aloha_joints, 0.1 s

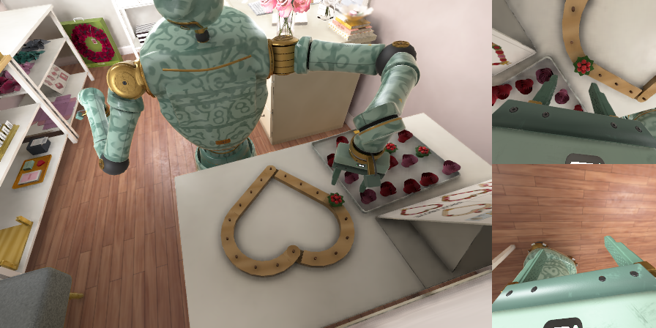R joints 38 27 141 126 89 139 30, -88 -485 698, -17 -6 -98, -93 -32 18, 110. L joints 118 58 -96 104 133 -112 49, 535 307 873, -1 1 -100, -54 -84 0, 61. Torso joints 166. Base. Camera 833 1 1398, -63 8 -77, 20 98 -6
[2.057, 1.014, -1.681, 1.814, 2.315, -1.954, 0.860, 0.55, 0.668, 0.479, 2.464, 2.205, 1.545, 2.429, 0.516, 1.00, 0.166, 0.000, 0.000, 0.000]

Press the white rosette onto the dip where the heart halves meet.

[2.058, 1.145, -1.670, 1.848, 2.321, -1.991, 0.776, 0.61, 0.668, 0.477, 2.464, 2.205, 1.547, 2.428, 0.518, 1.00, 0.166, 0.000, 0.000, 0.000]
